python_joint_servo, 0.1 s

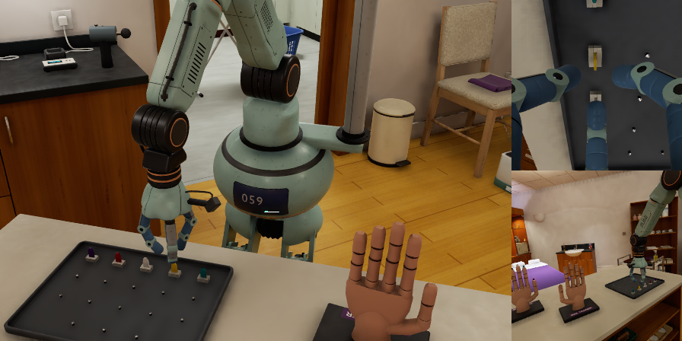R joints 11 25 110 3 37 18, 444 -85 69, 1 0 -100, 86 -51 1, 30, tips 0 -23 146, 20 12 147, -20 11 146. Torso joints 285. Base. Camera 1192 267 684, -85 -21 -48, -25 97 1
arm.servo_j([0.186, 0.431, 1.924, 0.045, 0.653, 0.310])
arm.gripper.move(0.030)
arm.move_thumb(0.000, -0.023, 0.146)
arm.move_index(0.020, 0.012, 0.147)
arm.move_middle(-0.020, 0.011, 0.146)
torso.move(0.285)
base.move(0.000, 0.000, 0.000)

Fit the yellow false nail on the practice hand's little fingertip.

arm.servo_j([0.183, 0.443, 1.923, 0.039, 0.651, 0.310])
arm.gripper.move(0.024)
arm.move_thumb(0.000, -0.018, 0.146)
arm.move_index(0.016, 0.009, 0.147)
arm.move_middle(-0.016, 0.009, 0.146)
